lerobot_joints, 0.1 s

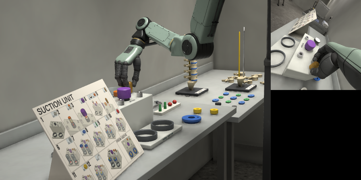R joints 36 16 90 40 -109 -90, 509 -165 183, 2 2 -100, 41 91 3, 27, tips 19 33 149, 31 79 149, 8 79 149, -13 48 80. Torso joints 819. Base. Camera -186 1564 568, 35 -91 -22, -93 -35 -4
{"j1.pos": 36.5, "j2.pos": 15.9, "j3.pos": 89.8, "j4.pos": 40.4, "j5.pos": -109.1, "j6.pos": -89.6, "grip.pos": 23, "thumb_x.pos": 19.4, "thumb_y.pos": 32.9, "thumb_z.pos": 148.5, "index_x.pos": 30.6, "index_y.pos": 78.9, "index_z.pos": 149.3, "middle_x.pos": 8.3, "middle_y.pos": 78.9, "middle_z.pos": 149.5, "ring_x.pos": -13.4, "ring_y.pos": 48.5, "ring_z.pos": 79.8, "t1.pos": 818.5, "forward.pos": 0.0, "left.pos": 0.0, "turn_left.pos": 0.0}

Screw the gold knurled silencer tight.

{"j1.pos": 36.4, "j2.pos": 15.9, "j3.pos": 89.9, "j4.pos": 40.3, "j5.pos": -109.2, "j6.pos": -89.4, "grip.pos": 23, "thumb_x.pos": 19.5, "thumb_y.pos": 34.0, "thumb_z.pos": 148.6, "index_x.pos": 30.6, "index_y.pos": 78.7, "index_z.pos": 149.3, "middle_x.pos": 8.3, "middle_y.pos": 78.5, "middle_z.pos": 149.5, "ring_x.pos": -13.4, "ring_y.pos": 48.5, "ring_z.pos": 79.9, "t1.pos": 818.5, "forward.pos": 0.1, "left.pos": 0.0, "turn_left.pos": 0.0}
